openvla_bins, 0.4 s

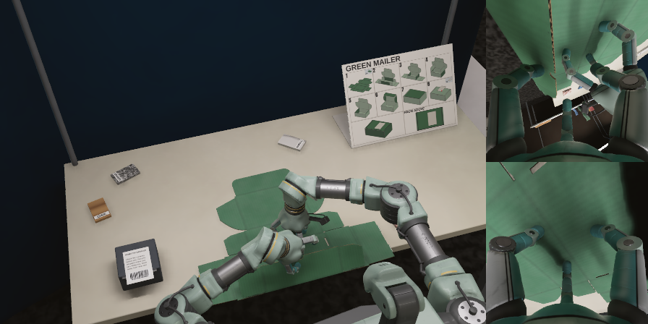R 155 239 1724, 4 71 70, -69 53 -50, 80, tips 0 -48 147, 43 24 147, -41 24 147. L 160 249 1612, 42 17 89, -72 -54 44, 80, tips 0 49 147, 40 -25 146, -41 -24 147. Base. Camera 1409, -4 -71 -70

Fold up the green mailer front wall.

128 128 128 128 128 128 147 128 128 128 128 128 128 128 128 128 128 128 129 128 128 128 132 128 128 128 129 128 128 128 128 128 128 128 128
